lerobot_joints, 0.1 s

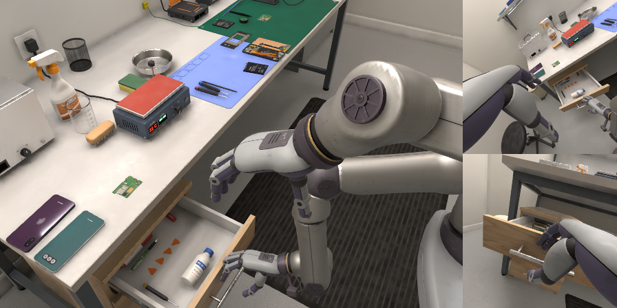R joints -9 92 101 12 -79 6, 559 -58 541, 47 30 -83, 88 -26 40, 60, tips 17 13 137, 26 89 138, 5 88 137, -15 90 134. L joints -38 15 103 -42 46 45, 487 66 1108, 0 0 -100, -98 21 0, 106, tips 17 12 136, 28 -115 137, 6 -116 138, -18 -116 134. Camera 450 418 1537, 17 -69 -70, -97 -24 0
{"right_j1.pos": -9.2, "right_j2.pos": 92.3, "right_j3.pos": 101.5, "right_j4.pos": 12.5, "right_j5.pos": -78.5, "right_j6.pos": 6.2, "right_grip.pos": 56, "right_thumb_x.pos": 16.8, "right_thumb_y.pos": 12.9, "right_thumb_z.pos": 136.6, "right_index_x.pos": 26.0, "right_index_y.pos": 89.5, "right_index_z.pos": 138.1, "right_middle_x.pos": 5.5, "right_middle_y.pos": 88.5, "right_middle_z.pos": 137.4, "right_ring_x.pos": -15.3, "right_ring_y.pos": 90.2, "right_ring_z.pos": 133.6, "left_j1.pos": -37.7, "left_j2.pos": 14.6, "left_j3.pos": 103.4, "left_j4.pos": -42.4, "left_j5.pos": 45.5, "left_j6.pos": 45.0, "left_grip.pos": 100, "left_thumb_x.pos": 16.5, "left_thumb_y.pos": 12.1, "left_thumb_z.pos": 135.8, "left_index_x.pos": 28.4, "left_index_y.pos": -114.9, "left_index_z.pos": 137.3, "left_middle_x.pos": 5.5, "left_middle_y.pos": -115.6, "left_middle_z.pos": 137.8, "left_ring_x.pos": -17.6, "left_ring_y.pos": -116.1, "left_ring_z.pos": 133.8}

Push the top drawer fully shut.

{"right_j1.pos": -8.6, "right_j2.pos": 92.0, "right_j3.pos": 100.4, "right_j4.pos": 12.0, "right_j5.pos": -77.2, "right_j6.pos": 5.8, "right_grip.pos": 57, "right_thumb_x.pos": 16.9, "right_thumb_y.pos": 12.5, "right_thumb_z.pos": 136.5, "right_index_x.pos": 25.8, "right_index_y.pos": 89.7, "right_index_z.pos": 137.7, "right_middle_x.pos": 5.5, "right_middle_y.pos": 89.4, "right_middle_z.pos": 137.5, "right_ring_x.pos": -15.3, "right_ring_y.pos": 90.4, "right_ring_z.pos": 133.6, "left_j1.pos": -37.7, "left_j2.pos": 14.6, "left_j3.pos": 103.4, "left_j4.pos": -42.4, "left_j5.pos": 45.5, "left_j6.pos": 44.9, "left_grip.pos": 100, "left_thumb_x.pos": 16.5, "left_thumb_y.pos": 12.1, "left_thumb_z.pos": 135.8, "left_index_x.pos": 28.4, "left_index_y.pos": -114.9, "left_index_z.pos": 137.3, "left_middle_x.pos": 5.5, "left_middle_y.pos": -115.6, "left_middle_z.pos": 137.8, "left_ring_x.pos": -17.6, "left_ring_y.pos": -116.1, "left_ring_z.pos": 133.8}
